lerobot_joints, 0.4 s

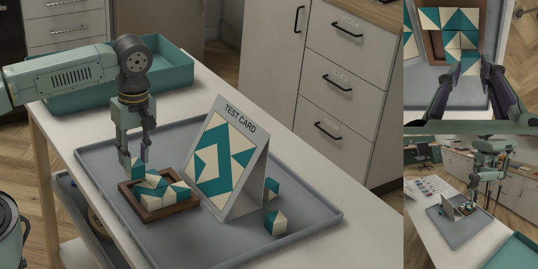R joints -94 99 81 98 80 98 81, 592 360 107, 0 0 -100, -100 -6 0, 34. Torso joints 620. Base. Camera 224 -618 828, 41 74 -53, 89 -46 4
{"j1.pos": -94.2, "j2.pos": 98.9, "j3.pos": 81.0, "j4.pos": 97.7, "j5.pos": 79.7, "j6.pos": 97.7, "j7.pos": 81.4, "grip.pos": 29, "t1.pos": 619.8, "forward.pos": 0.0, "left.pos": 0.0, "turn_left.pos": 0.0}

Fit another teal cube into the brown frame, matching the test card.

{"j1.pos": -94.6, "j2.pos": 98.3, "j3.pos": 81.6, "j4.pos": 98.8, "j5.pos": 80.7, "j6.pos": 96.8, "j7.pos": 80.9, "grip.pos": 0, "t1.pos": 619.8, "forward.pos": 0.0, "left.pos": 0.0, "turn_left.pos": 0.0}
